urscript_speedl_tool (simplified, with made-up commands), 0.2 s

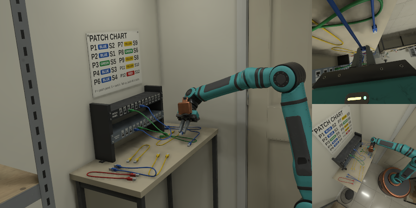R 108 528 1586, -37 66 -65, 87 0 -50, 13. Camera 599, -1 23 97, 100 6 0

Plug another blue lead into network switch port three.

speedl(in_tool([-0.207, -0.039, -0.177, 0.67, -0.02, 0.58]), a=5)
rq_move(255)
